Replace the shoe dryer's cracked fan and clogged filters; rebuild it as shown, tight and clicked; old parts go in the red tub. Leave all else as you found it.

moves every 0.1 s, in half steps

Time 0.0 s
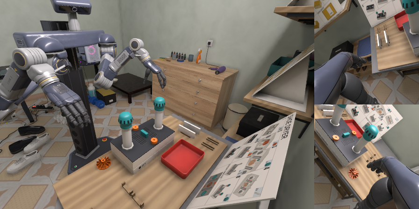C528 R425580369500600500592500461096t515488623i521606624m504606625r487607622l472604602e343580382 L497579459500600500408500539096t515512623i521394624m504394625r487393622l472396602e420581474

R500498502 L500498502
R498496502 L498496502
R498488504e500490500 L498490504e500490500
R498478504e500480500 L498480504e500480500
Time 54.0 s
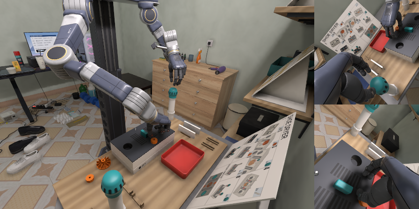C528 R502604376500600501569500572036t520526623i524576625m506576625r490540566l478539560e419532384 L524568442500600500464500593036t515479625i524428625m506428626r490459566l478461559e527551536

R500500470t495490501
R512500471t493490501
R524498476498500498500t490491501
R531498492t488496500
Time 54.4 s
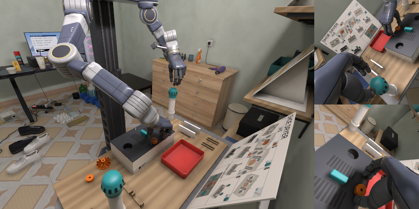C528 R504604371500600500570500572051t517511625i524576625m506576625r490540566l478539560e424531383 L524568442500600500464500593036t515479625i524428625m506428626r490459566l478461559e528551536

R531498508t491501499
R524498522t495504499
R514496531t499505499
R499496534t503505500
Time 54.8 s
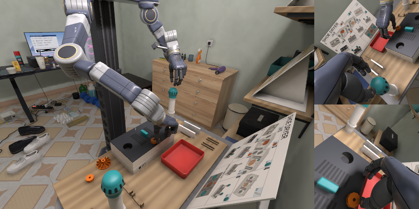C528 R509604375500600500569500572048t507514623i524576625m506576625r490540566l478539560e427531384 L525568442500600500464500593036t515479625i524428625m506428626r490459566l478461559e527551536

R484498531t506505500e476504498
R470500522t509504501
R463500507t511500501
R465500489t510496502
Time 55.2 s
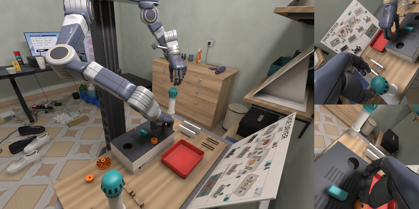C528 R504604379500600500569500573037t515525623i524576625m506576625r490540566l478539560e420532384 L525568442500600500464500593036t515479625i524428625m506428626r490459566l478461559e527551536

R472502478t507493502
R484502469t503490502
R499502466t498490501
R512500473t495492500
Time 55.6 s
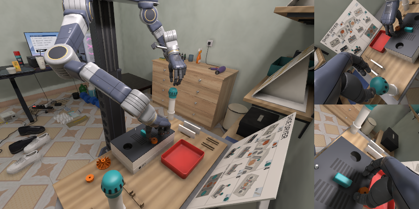C528 R502605373500600500569500572046t523515625i524576625m506576625r490540566l478539560e420532384 L524568442500600500464500593036t515479625i524428625m506428626r490459566l478461559e527551536

R521498484t493496500
R528496496t492500499
R529496508t492503499
R525496520t494507499
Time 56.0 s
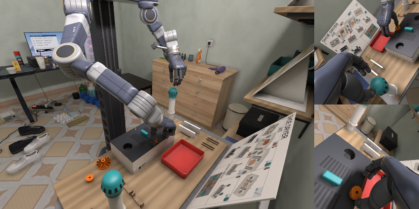C528 R507604372500600500569500572053t513508624i524576625m506576625r490540566l478539560e426530384 L525568442500600500464500593036t515479625i524428625m506428626r490459566l478461559e527551536

R516496531t497510499
R503496536t500511500e490502499
R485498535t504511500e476504498
R472498526t508509500e468506499
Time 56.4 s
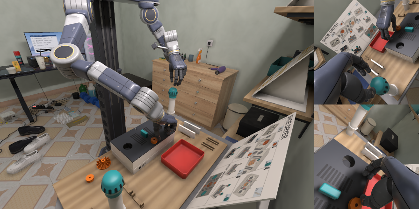C528 R508604378500600500569500573040t508522623i524576625m506576625r490540566l478539560e424531384 L525568442500600500464500593036t515479625i524428625m506428626r490459566l478461559e527551536

R463500509t509503501
R465500489t508498501
R474502478t504496501
R486502471t502492501
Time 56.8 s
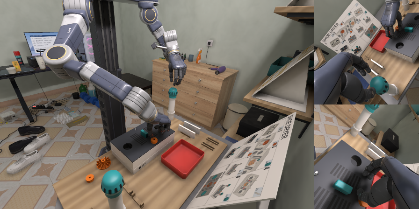C528 R502604376500600500569500572035t521527623i524576625m506576625r490540566l478539560e419532384 L524568442500600500464500593036t515479625i524428625m506428626r490459566l478461559e527551537

R499500468t498490501
R512500471t495489501
R524498480t491490501
R531498492t489495500
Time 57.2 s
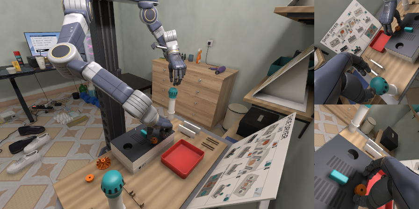C528 R503604371500600500570500572049t522513625i524576625m506576625r490540566l478539560e423530383 L524568442500600500464500593036t515479625i524428625m506428626r490459566l478461559e527551536

R532498506t489501500
R527496520t492505500
R518496531t496507500
R501498536t500507500
